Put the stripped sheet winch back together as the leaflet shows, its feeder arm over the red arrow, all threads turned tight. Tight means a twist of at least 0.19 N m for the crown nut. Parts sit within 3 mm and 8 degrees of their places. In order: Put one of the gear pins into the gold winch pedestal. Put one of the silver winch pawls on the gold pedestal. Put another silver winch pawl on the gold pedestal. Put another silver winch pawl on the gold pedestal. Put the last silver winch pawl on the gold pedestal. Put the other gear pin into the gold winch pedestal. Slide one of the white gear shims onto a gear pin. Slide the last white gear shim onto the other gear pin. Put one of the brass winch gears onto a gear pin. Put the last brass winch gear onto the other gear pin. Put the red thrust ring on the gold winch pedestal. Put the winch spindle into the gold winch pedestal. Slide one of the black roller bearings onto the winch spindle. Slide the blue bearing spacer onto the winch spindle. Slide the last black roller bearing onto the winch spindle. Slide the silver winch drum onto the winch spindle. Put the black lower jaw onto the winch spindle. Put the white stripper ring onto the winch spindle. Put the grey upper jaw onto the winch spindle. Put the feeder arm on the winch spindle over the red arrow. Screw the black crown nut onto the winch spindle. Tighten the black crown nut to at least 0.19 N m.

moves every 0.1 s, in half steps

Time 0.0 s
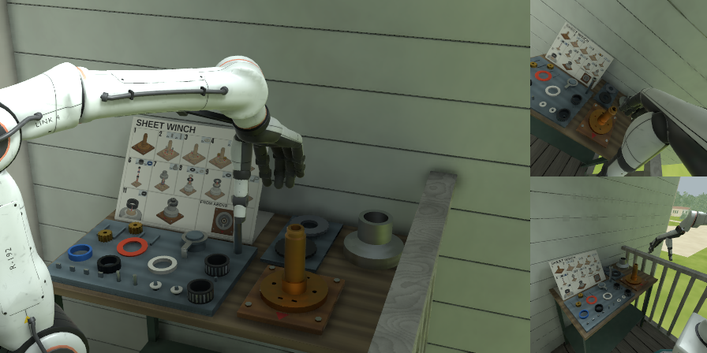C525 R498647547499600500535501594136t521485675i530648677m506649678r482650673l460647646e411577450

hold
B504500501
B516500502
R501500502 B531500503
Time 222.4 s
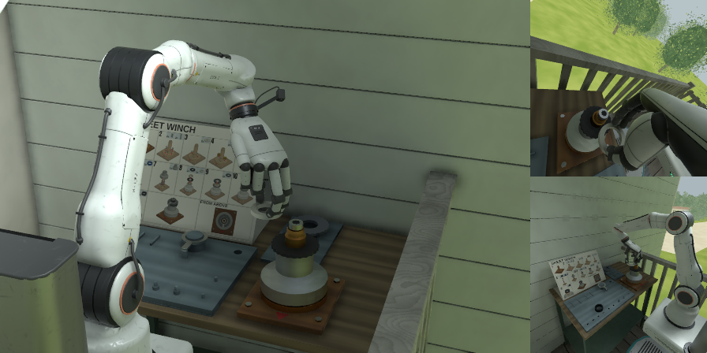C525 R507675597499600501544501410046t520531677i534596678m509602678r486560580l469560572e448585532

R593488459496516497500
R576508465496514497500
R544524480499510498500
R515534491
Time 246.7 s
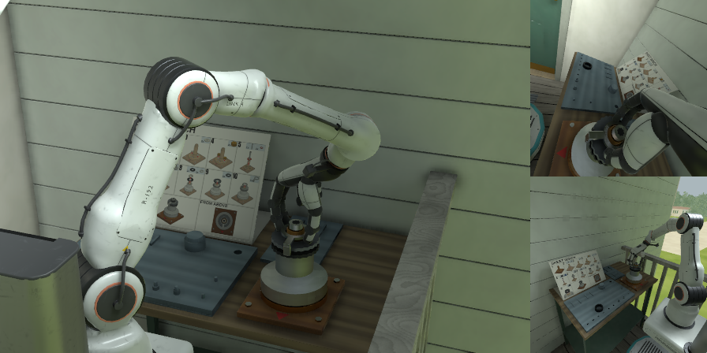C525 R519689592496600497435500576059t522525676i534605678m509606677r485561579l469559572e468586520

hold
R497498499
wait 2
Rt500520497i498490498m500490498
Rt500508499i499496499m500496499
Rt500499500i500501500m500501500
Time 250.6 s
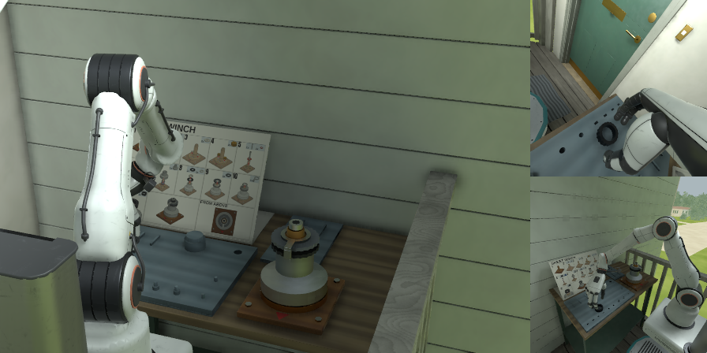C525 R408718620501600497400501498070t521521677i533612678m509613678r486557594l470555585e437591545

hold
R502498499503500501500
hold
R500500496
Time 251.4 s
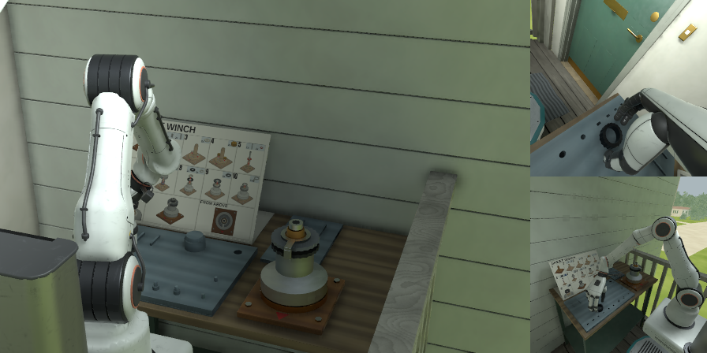C525 R406724618500600500400500498070t521521677i533612678m509612678r486557594l470555585e436591547

R497522495t500505500i501495500m500495500
R500508496t500505500i500495500m500495500
R501500497t500504500i500495500m500495500
Rt500504500i500495500m500495500
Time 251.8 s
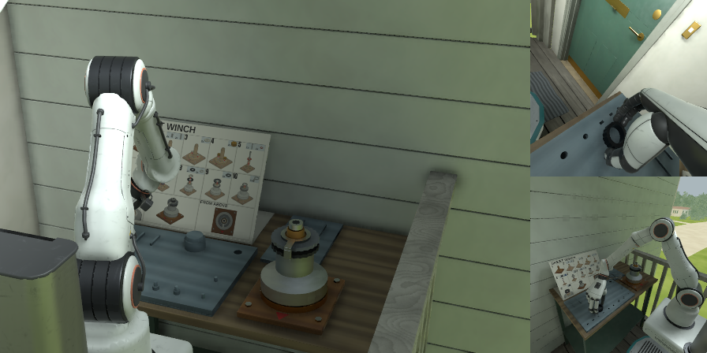C525 R406727617499600500400499498059t521526677i534606678m509606678r486557594l470555585e436592548

Rt500504500i500495500m500495500
Rt500504500i500495500m500495500
Rt500499500i499500500m500495500
Rt500504499i500499499m500499499r500500499l500500499
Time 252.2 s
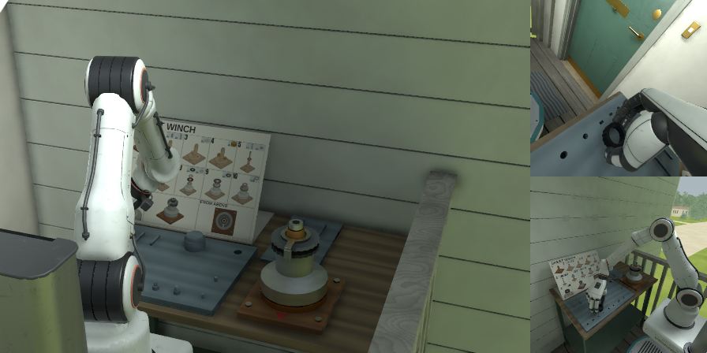C525 R406727618499600500400499498053t521528677i534602678m509601678r486557594l470555585e436592548

Rt501510498i499497499m500498498r500500496l500500496
Rt501514498i500494499m500496498l501500496
Rr500500496l501501496
Ri499493499m500494499r500500496l501501496
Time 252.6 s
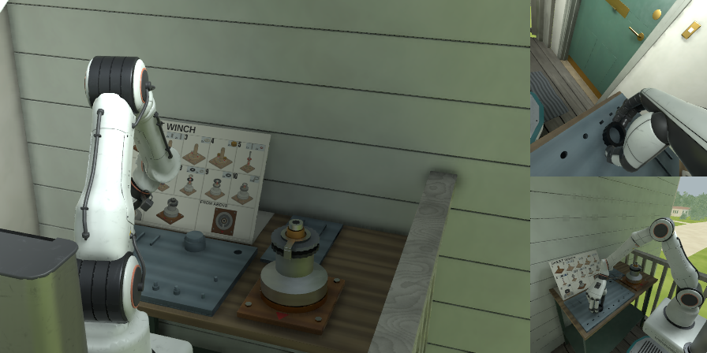C525 R406727618499600500400499498051t522530676i534602678m509602677r486557590l470556581e436592548

Rr500500496
R503496496r500501496l500501497
Rr500501496l500501497
hold
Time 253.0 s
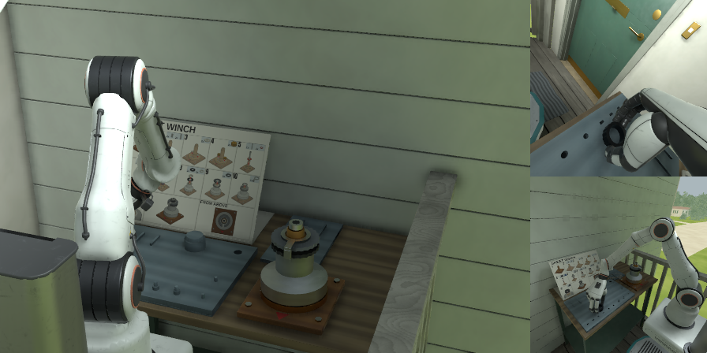C525 R406727617499600500400499498050t522530676i534602678m509601678r486558585l470557576e436592548

Rr499501496l500501497
hold
R501490497
R503472496t500512498r500502498l500501499
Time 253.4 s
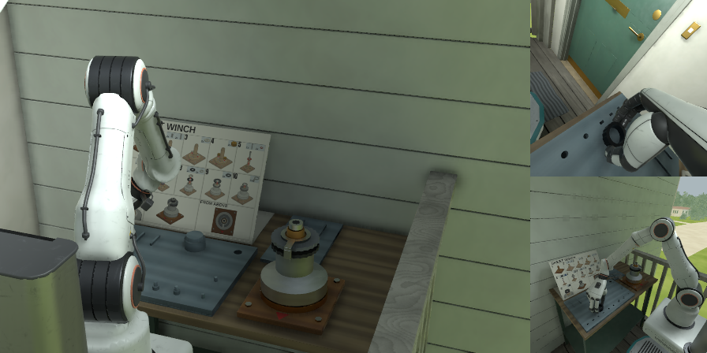C525 R406726617499600500400499498050t522530676i534602678m509601678r486558581l469558573e436592547

R514456496
R534448493
R562442487
R588438481
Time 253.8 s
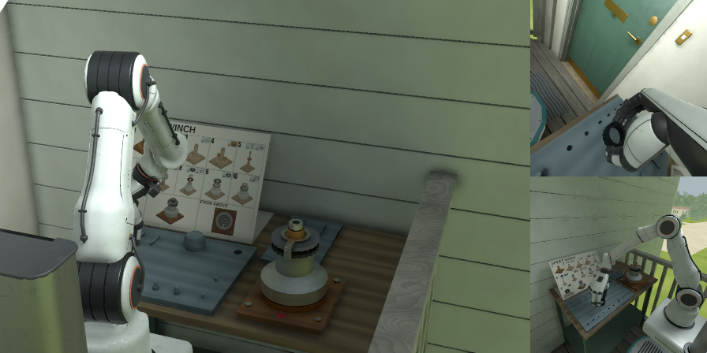C525 R413716616499600501400499498050t521530676i534602678m509601678r486560580l469559573e439588541

R609436478
R618440478497502499500
R619444476497506499500
R622444474496508497500
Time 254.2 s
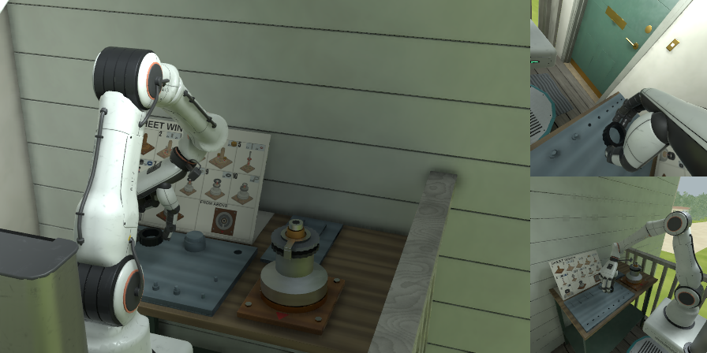C525 R437703612498600502400498501050t521530676i534602678m509601678r486560580l469559573e445584533

R623444471496508497500
R620446473496508497500
R620446473496512497500
R621446470496514497500
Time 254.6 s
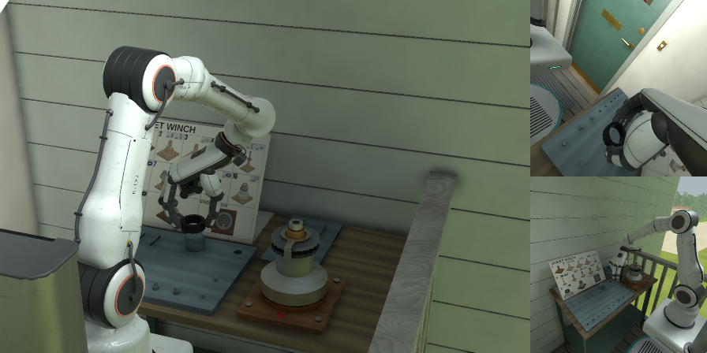C525 R463691607498600502400498508050t521530676i533602678m509601678r486560580l469559573e451583527

R621448470496514497500
R620450468496516497500
R622452468496518497500
R624454467496518497500
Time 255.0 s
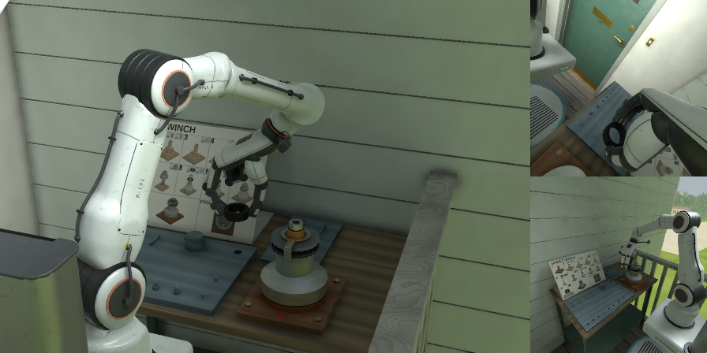C525 R489680600498600501402498520050t521530676i533602678m509601678r486560580l469559573e458584525

R621464466496518497500
R620478464496518497500
R602498468499516498500
R578514477499514498500
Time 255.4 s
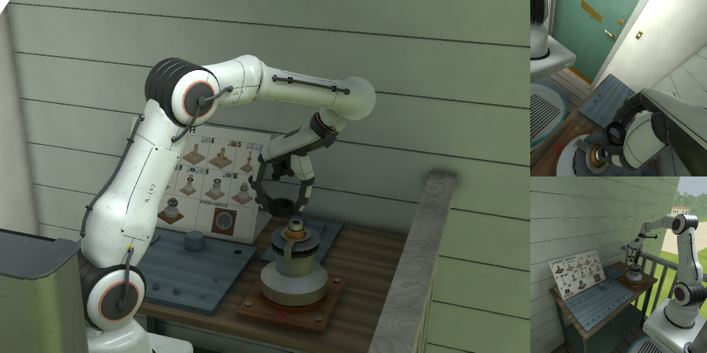C525 R514675594498600501406498533050t521530676i533602678m509601678r486560580l469559573e469589525

R544528486499508498500
R515536495
R501530497
R497514499499500498500
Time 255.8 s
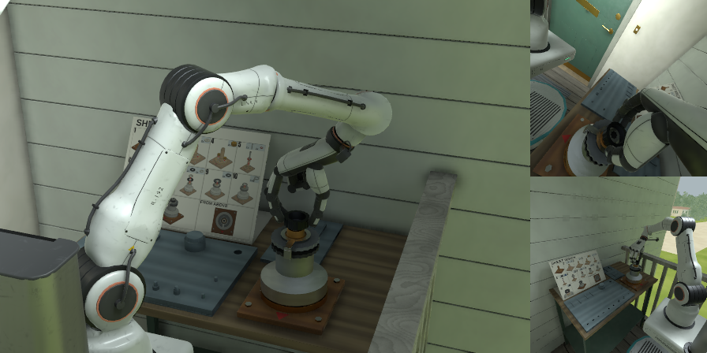C525 R520682592498600500407498536050t521530676i533602678m509601678r486560580l469559573e473591526

hold
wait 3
R497498499
hold
hold
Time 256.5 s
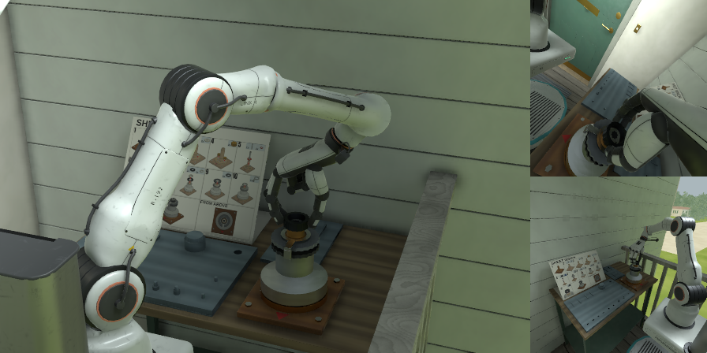C525 R520682592499600500407499536050t521530676i533602678m509601678r486560580l469559573e473591526

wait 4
R497500499
hold
R496502497
R496504497
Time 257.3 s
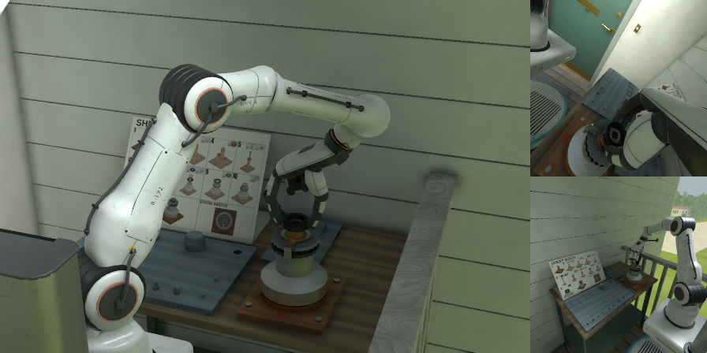C525 R519683592499600500407499536050t521530676i533602678m509601678r486560580l469559573e473591526

R499506498
R499506498
R499506498
R499506498
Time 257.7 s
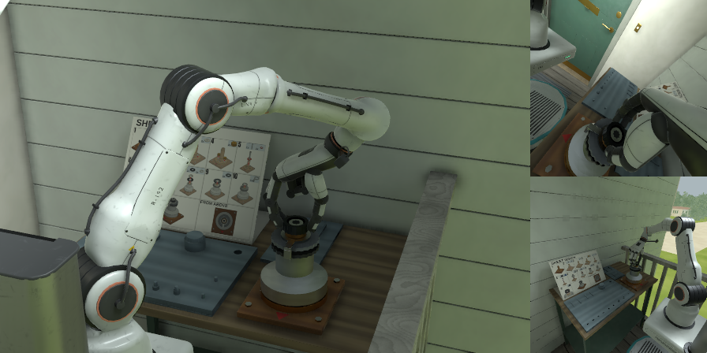C525 R520685592498600500407499536050t521530676i533602678m509601678r486560580l469559573e474591526

R499506498
R499506498
R497504499
R496502497
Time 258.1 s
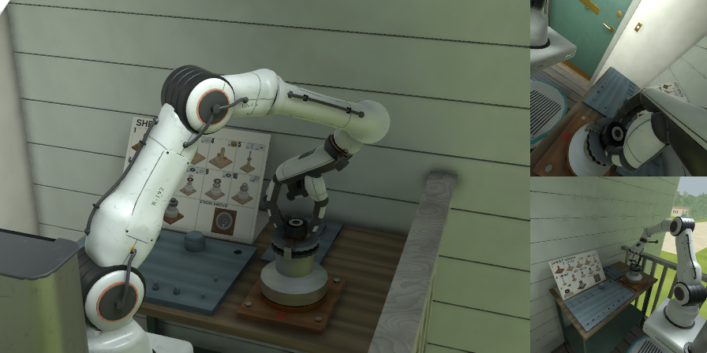C525 R520686592499600500407499536050t521530676i534602678m509601678r486560580l469559573e474592527

R499498498
R499498498
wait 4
R499498498500526500500
R497498499500554500500
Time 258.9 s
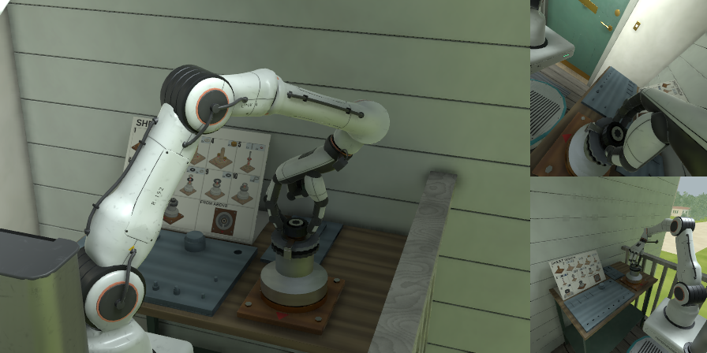C525 R520686592498600500410499543050t521530676i534602678m509601678r486560580l469559573e473591525

R498498496502580499500
R499498498501598497500
R498498496503604496500
R496498497503602496500
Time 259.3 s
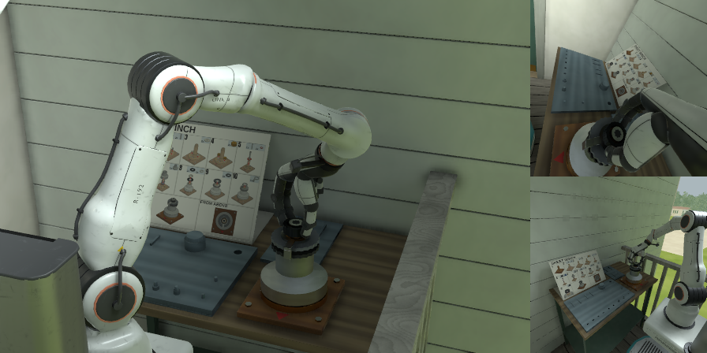C525 R520686592498600499455500589050t521530676i534602678m509601678r486560580l469559573e460582514

R498498496503592496500
R498498496503578496500
R497500499503568496500
R497500499500562496500t502511498r499501499
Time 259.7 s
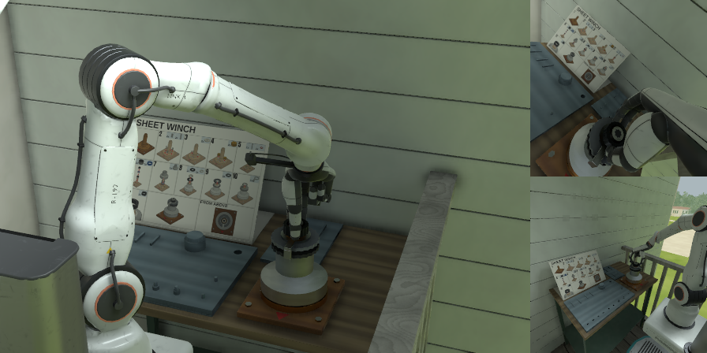C525 R520686592498600500515500599050t520530676i534602678m509601678r486560580l469559573e445577505

R498500496500552496500
R497500499501546497500
R497500499499542498500
R497500499499538498500
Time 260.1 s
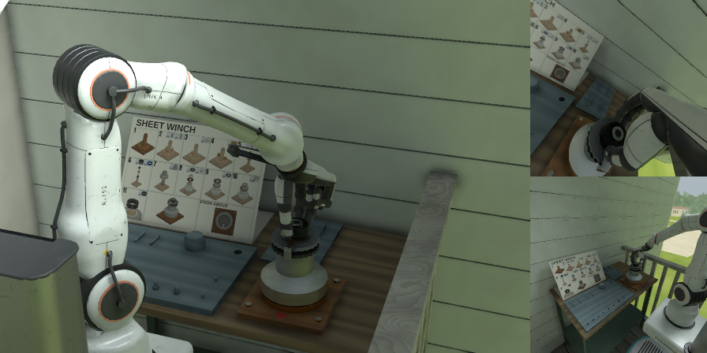C525 R520686592499600501550500587050t521530676i534602678m509601678r485560579l469559572e437576501

R497500499499532498500
R497500499499530498500
R497500499499530498500
R497500499499530498500
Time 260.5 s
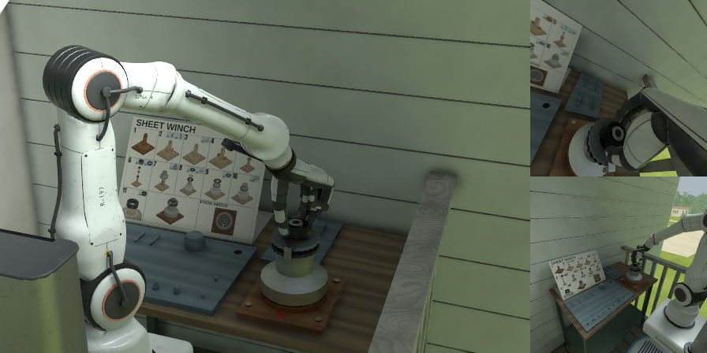C525 R520686592500600501569500573050t521530676i534602678m509601678r485560579l469559572e435576499

R497500499499530498500
R497500499500532500500
R497500499498536501500
R497500499498538501500
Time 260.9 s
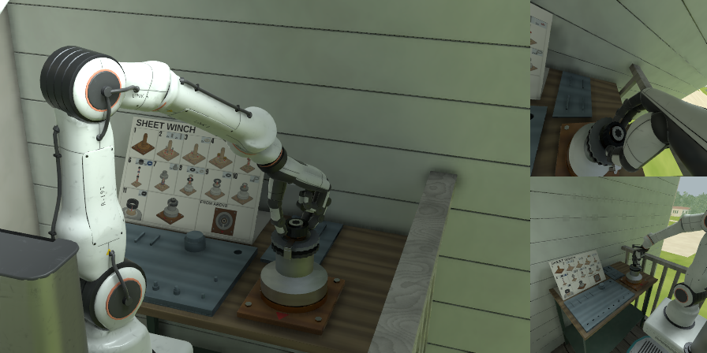C525 R520686592500600501585500553050t521530676i534602678m509602678r485560579l469559572e434576498

R497500499499540498500
R497500499497544499500
R500500500498560501500
R500500500498576501500
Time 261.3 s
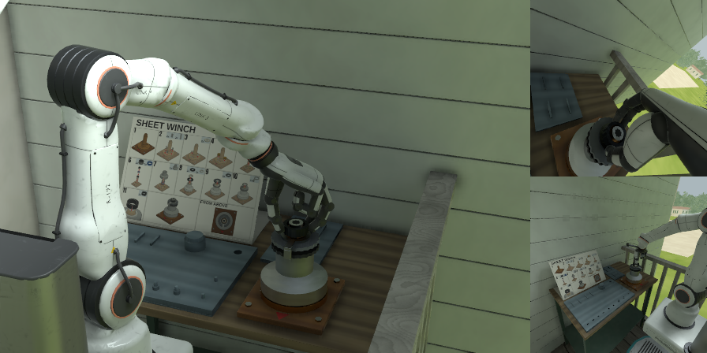C525 R520686592500600501596500527050t522530676i534602678m509602678r485560579l469559572e437577502

R498500501497588499500
R498500501497594499500
R500500500498598501500
R500500500499604503500
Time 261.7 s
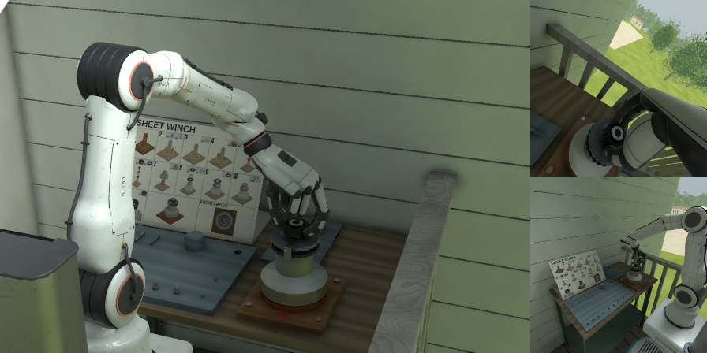C525 R520686592501600501592499461050t522530676i534602678m509601678r485560579l469559572e444580518

R500500500497606504500
R500500500497610504500
R500500500499610503500
R499500498499614503500
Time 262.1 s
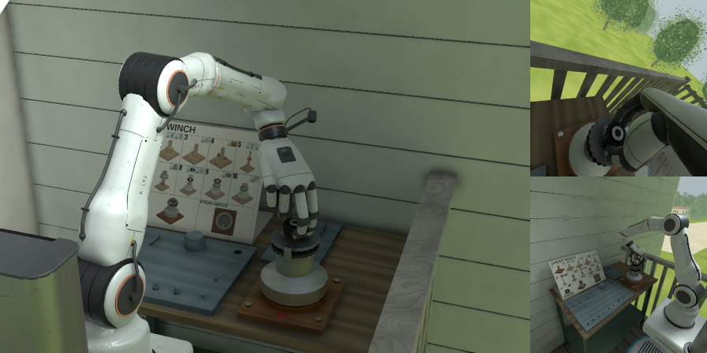C525 R519686592501600500536499407050t522530676i534602678m509601678r485560579l469559572e457589537

R499500498499614503500
R500500500501612502500
R499500498502610504500t501509499i499496499m500496499
R499500498502592504500t500503500i500498500m500499500
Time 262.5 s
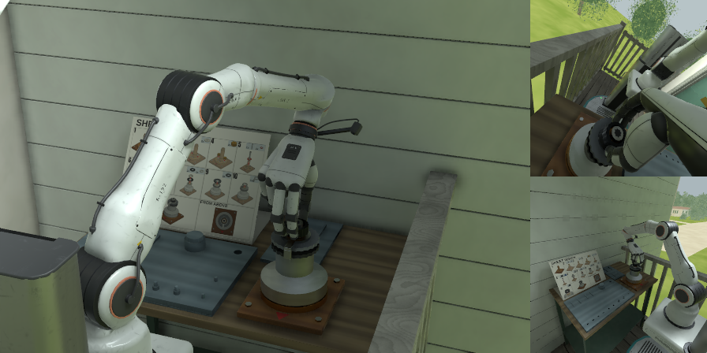C525 R519686592501600498446499416051t522529676i533601678m509601678r485560579l469559572e471599544

R499498498502570504500t500499500i500501500m500501500
R499498498503536501500i500502500m500501500
R499500498503512501500t501499500i500502500m500502500
Rt501498500i500503500m500502500
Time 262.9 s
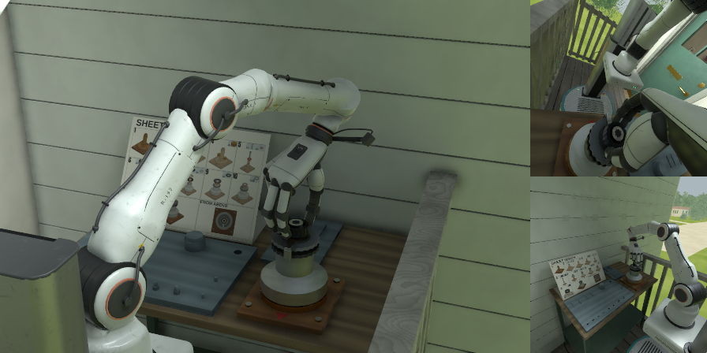C525 R519686592499600499422499437055t521527676i534603678m509603678r485560579l469559572e475601543

Rt500495500i500506500m500507500r500499502l500499502
Rt500494500i500506500m500507500r501496504l500500504
Rt500497500r500498508l501499505
Rr500499506l502497508
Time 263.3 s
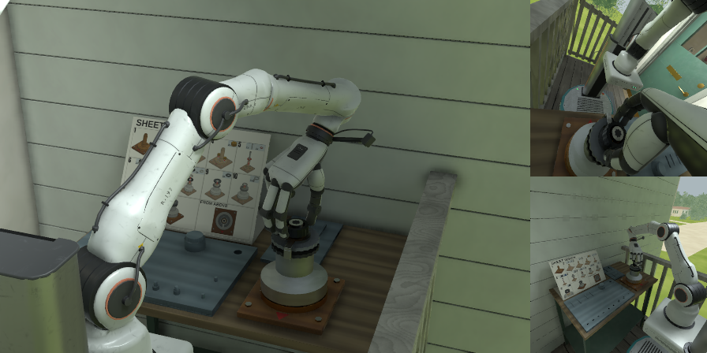C525 R519686592499600499422499437067t521522677i534610678m509610678r486557584l469559576e475601543

Rr500500504l501497506
R499498498500496500500r500500503l501498504
R499498498500474500500r500500503l500500502
R497498499500448500500r500500503l501500502
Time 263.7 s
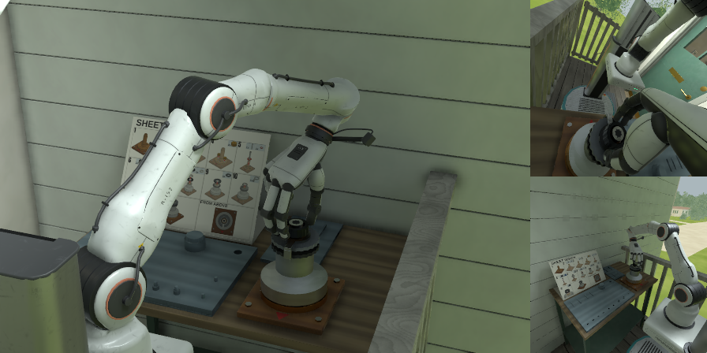C525 R520686592499600499427499431067t522522676i534610678m509610678r486557590l469556583e474601543

R496498500499420498500r500500503
R497498499499400498500r500500503
R497498499499388498500
R499496498499386498500
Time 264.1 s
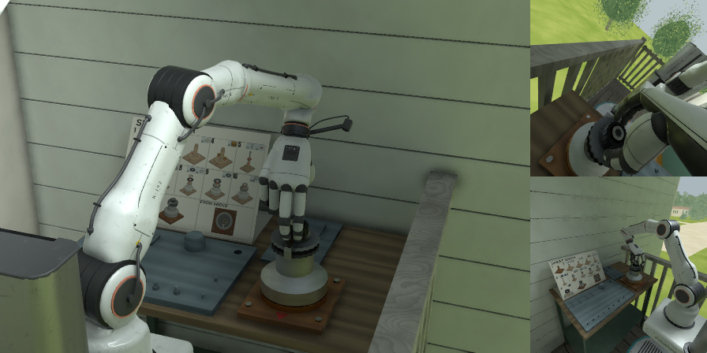C525 R519687592499600500489500401067t522522676i534610678m509610678r486557593l470556584e464595542

R499496498498388496500
R499496498498390496500
R499496498499392498500
R498496496501392497500
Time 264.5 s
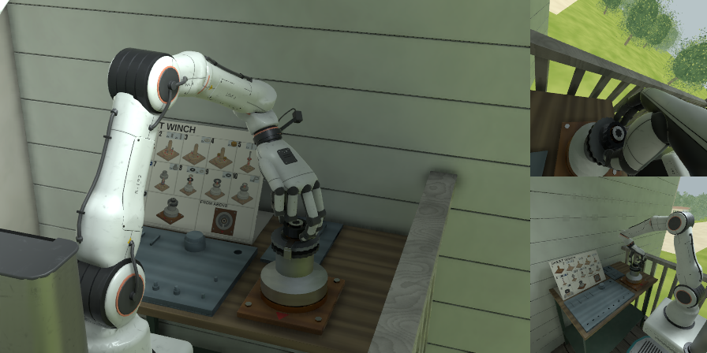C525 R520687592500600499566499425067t522522676i534610678m509610678r486557594l470556584e450584529

R496498497501394497500
R496496497501402497500
R499496498502406499500
R499498498502410499500
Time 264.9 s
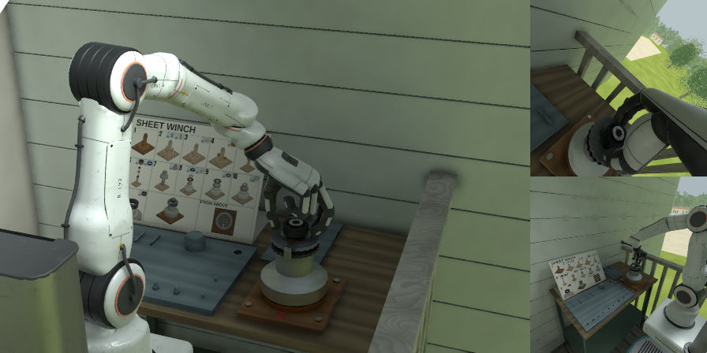C525 R520687592500600498600500492067t522522676i534610678m509610678r486557594l470556584e440577509

R498498496504416498500
R498496496504432498500
R499496498504450498500
R500498500504460500500
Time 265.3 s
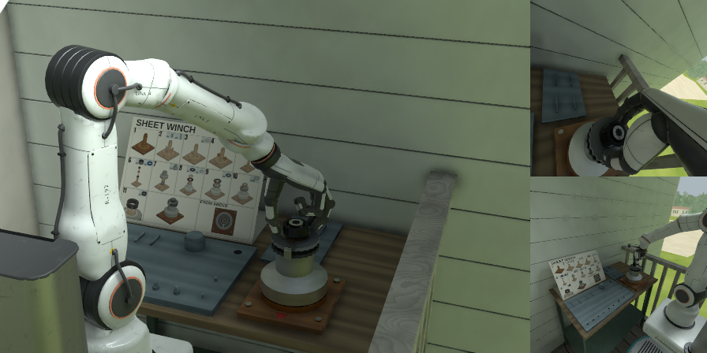C525 R519687592501600499591500543067t522522676i534610678m509610678r486557594l470556584e435576500

R502498499503460501500
R501496497502464499500
R501496497502468499500
R501498497503470501500
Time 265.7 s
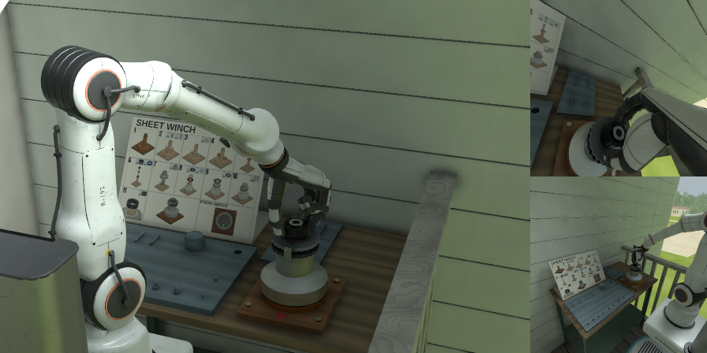C525 R519687592501600499575500566067t522522676i534610678m509610678r486557594l470556584e434576499

R502498499503470501500
R502498499502470499500
R502498499500472500500
R500500500501468502500
